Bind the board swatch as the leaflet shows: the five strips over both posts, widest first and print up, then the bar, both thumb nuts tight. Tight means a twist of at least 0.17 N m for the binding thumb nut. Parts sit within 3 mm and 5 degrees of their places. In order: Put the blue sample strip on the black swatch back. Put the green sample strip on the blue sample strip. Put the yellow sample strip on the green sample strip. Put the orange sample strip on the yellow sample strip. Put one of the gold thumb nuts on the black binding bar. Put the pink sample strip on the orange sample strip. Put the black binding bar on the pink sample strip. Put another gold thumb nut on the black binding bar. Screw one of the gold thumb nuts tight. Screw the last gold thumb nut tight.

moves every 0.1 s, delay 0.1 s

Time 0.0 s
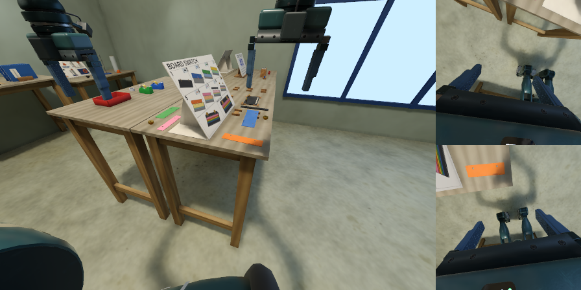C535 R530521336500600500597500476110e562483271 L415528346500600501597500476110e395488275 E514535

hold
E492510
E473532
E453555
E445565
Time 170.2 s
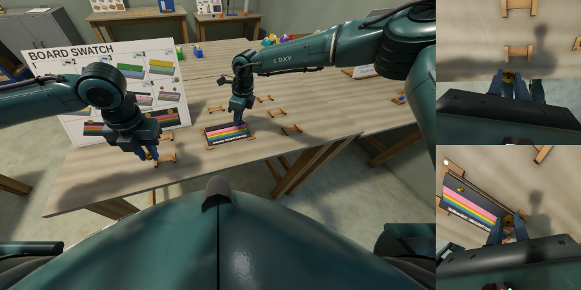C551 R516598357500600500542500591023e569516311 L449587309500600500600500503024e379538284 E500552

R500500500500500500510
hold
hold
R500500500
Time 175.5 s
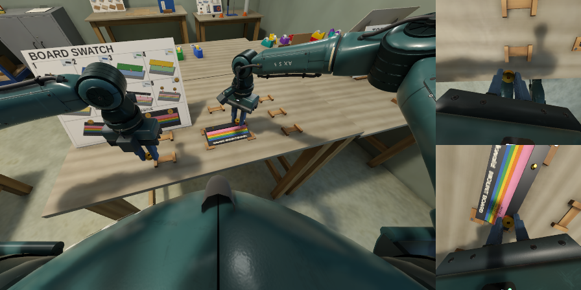C551 R516598357500600500421500562023e572522312 L449587309500600500600500503024e379538284 E500552

R500500500500508500500
R500500500500507500500
R500499500500507500500
R500499500500507500500
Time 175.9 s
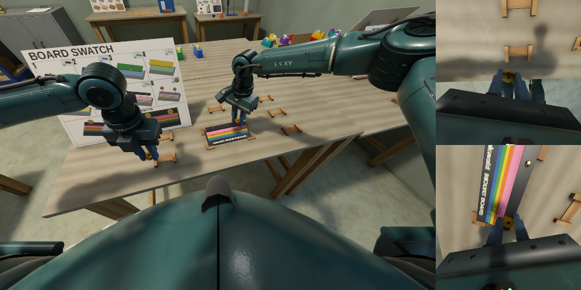C551 R516598357500600500428500569023e572521312 L449587309500600500600500503024e379538284 E500552

R500500500500508500500
R500500500500508500500
hold
R500499500500502500500
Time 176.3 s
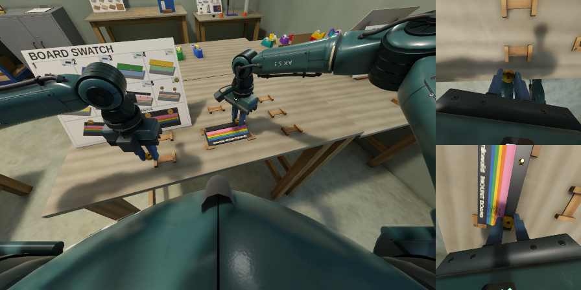C551 R516598357500600500435500576024e572521312 L449587309500600500600500503024e379538284 E500552

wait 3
R500500500500501500500
R500499500
hold
hold
R500499500500506500500
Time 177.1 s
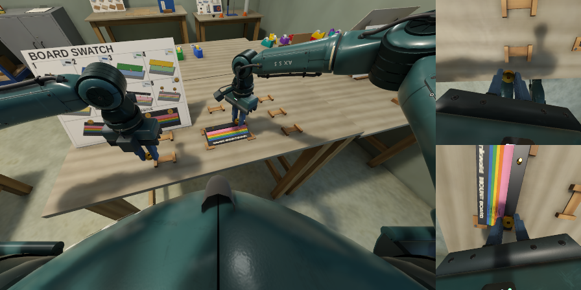C551 R516598357500600500436500577024e572521312 L449587309500600500600500503024e379538284 E500552

R500499500500511500500
R500499500500513500500
R500499500500512500500
R500499500500508500500
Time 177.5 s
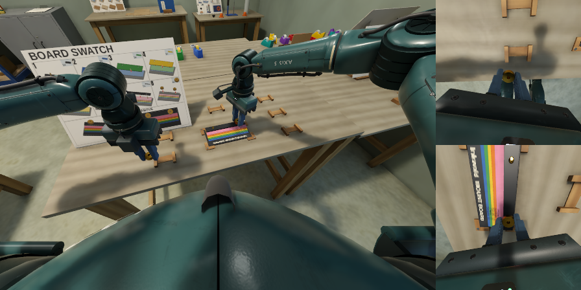C551 R516598357500600500448500586024e572520312 L449587309500600500600500503024e379538284 E500552

hold
hold
R500499500500508500500
R500499500500517500500
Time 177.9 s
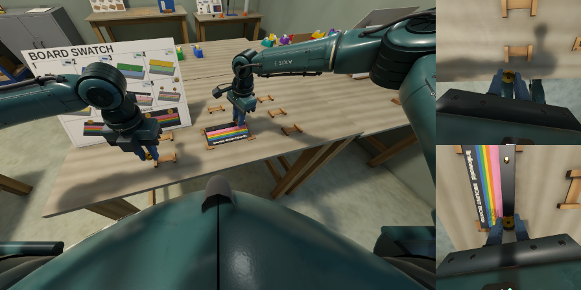C551 R516598357500600500453500589024e571520311 L449587309500600500600500503024e379538284 E500552

R500499500500520500500
R500500500500518500500e497494499
R500500500500512500500
hold
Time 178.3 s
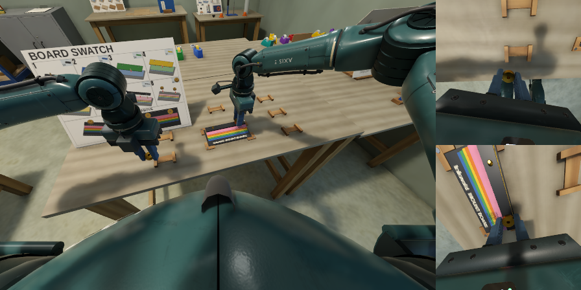C551 R517598358500600500478500598024e571519311 L449587309500600500600500503024e379538284 E500552

hold
R499500500500501500512
hold
hold
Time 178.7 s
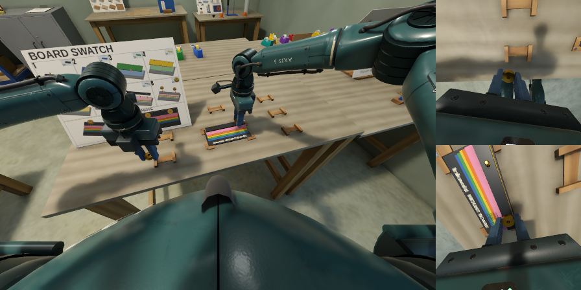C551 R516598358500600500480500598029e570518311 L449587309500600500600500503024e379538284 E500552

hold
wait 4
R501501500
hold
hold
